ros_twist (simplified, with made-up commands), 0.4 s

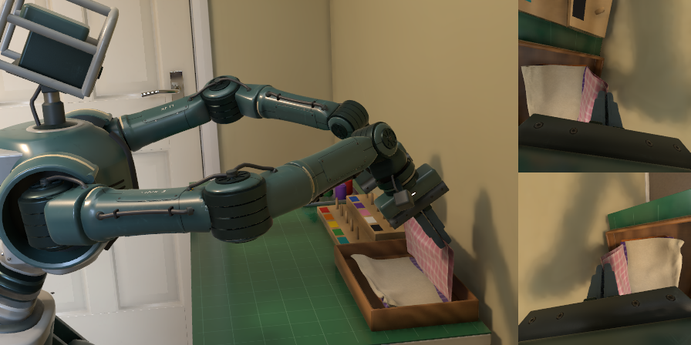R 676 -189 136, 55 0 -84, -84 1 -55, 2. L 681 24 134, 54 0 -84, 84 -1 54, 2. Base. Camera 266 -1347 582, 9 96 -25, 99 -11 -6

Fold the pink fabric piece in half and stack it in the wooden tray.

right_twist: {linear: {x: -0.041, y: 0.001, z: -0.035}, angular: {x: 0.00, y: 0.03, z: 0.00}}
right_gripper: {position: 0.000}
left_twist: {linear: {x: -0.043, y: -0.002, z: -0.036}, angular: {x: 0.00, y: 0.03, z: 0.00}}
left_gripper: {position: 0.000}
cmd_vel: {linear: {x: 0.000, y: 0.000}, angular: {z: 0.000}}
